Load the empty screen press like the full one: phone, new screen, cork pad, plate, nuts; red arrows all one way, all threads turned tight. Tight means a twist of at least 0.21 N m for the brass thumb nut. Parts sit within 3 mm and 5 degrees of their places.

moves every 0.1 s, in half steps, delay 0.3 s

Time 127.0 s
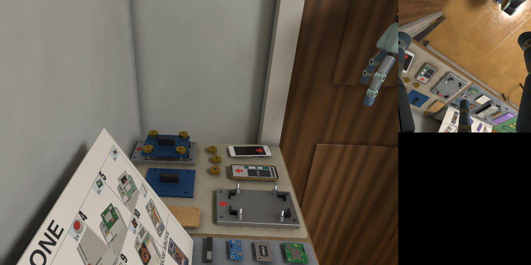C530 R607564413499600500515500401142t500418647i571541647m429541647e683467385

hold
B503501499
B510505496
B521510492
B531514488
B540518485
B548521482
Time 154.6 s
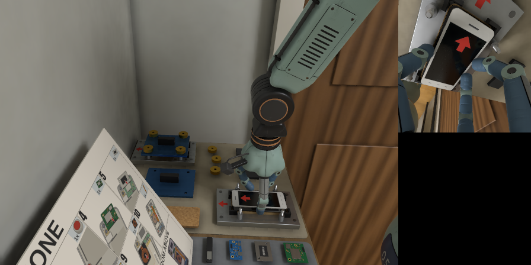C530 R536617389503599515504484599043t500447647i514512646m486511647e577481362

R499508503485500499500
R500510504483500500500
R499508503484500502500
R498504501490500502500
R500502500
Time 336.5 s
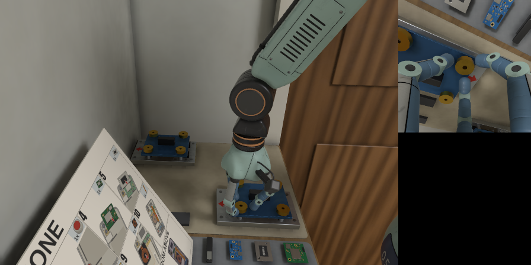C530 R525613374500600500400500502034t500475647i521513647m478513646e576481359

R500500500498386501500
R500500500500384500500
R500500500500386500500
R500500500500388500500
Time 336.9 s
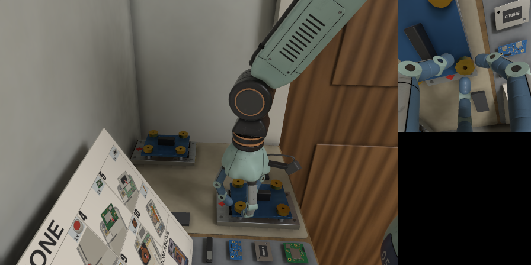C530 R525613374500600500433500426034t500475647i521513647m478513646e576481359

R500502500500388500500
R500504500498386501500
R500504500498386501500
R500504500500394500500
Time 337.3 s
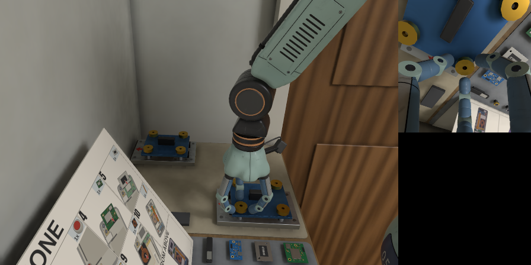C530 R525613374500600500514500401034t500475647i521513647m478513646e576481359

R500502500500436500500
R500500500500478500500
hold
R500500500500500500500
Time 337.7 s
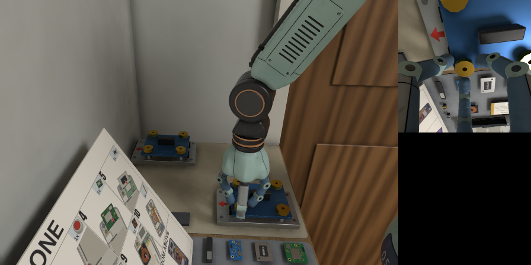C530 R525614374500600500583500445034t500475647i521513647m478513646e575482359

hold
Rt500506499i495497499m504498500
hold
R500500500500502500500t500506500i495497500m504498500
R500500500500508500500t500504500i496498500m504497500
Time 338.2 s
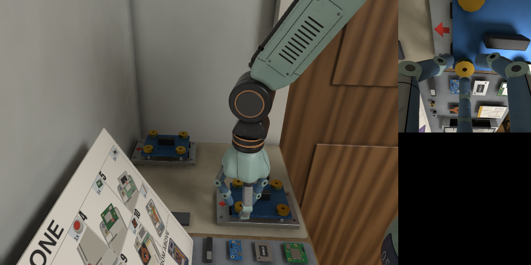C530 R525614374500600500588500453034t500475647i521512647m478513646e575482359

R502500499500514500500t500499500i501500500m504497500
R502500499500528500500t500503499i497498499m503498499
R500502500500544500500t500507497i491495496m507496496
R500502500500566500500t500510496i489494495m508495495
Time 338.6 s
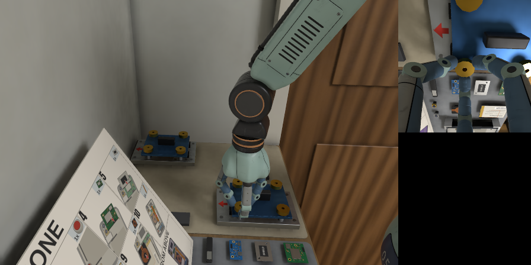C530 R525614374500600500586500450025t500480647i517510647m482511647e575482359

R500500500502586499500m507494496
R500500500502602499500m508493496
R500500500500612500500
R500500500500616500500t500510496i489494494m509493495
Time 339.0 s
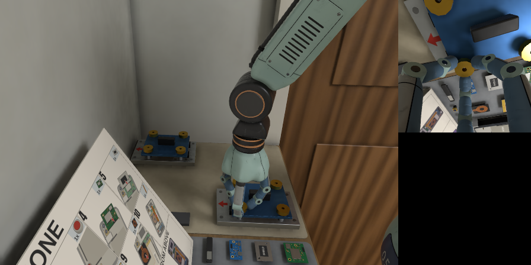C530 R525614374500600500559500419023t500481647i516509646m483511646e575482359

R500500500500616500500t500511495i487493493m511492494
R500500500500616500500t500511495i487492493m511491494
R500500500502618499500
R500500500502616499500
